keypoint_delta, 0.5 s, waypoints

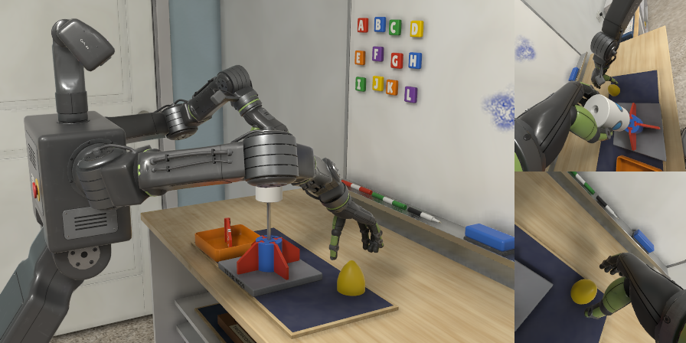R 213 534 1318, -1 100 0, 84 1 54, 87, tips 15 -5 124, 20 98 125, 4 98 125, -12 99 122, -28 99 105. L 24 352 1411, 0 100 1, -88 0 48, 59, tips 15 -11 125, 21 -85 125, 4 -84 125, -13 -79 121, -28 -81 109. Base. Camera 643, 0 25 97, 100 1 0

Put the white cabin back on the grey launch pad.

R500548500510500506489500492t500509501i500492501m500495500r500491500l501493503 L500550500513499493487499508t500486499i500508500m501505499r500500500l500500500 B500500500
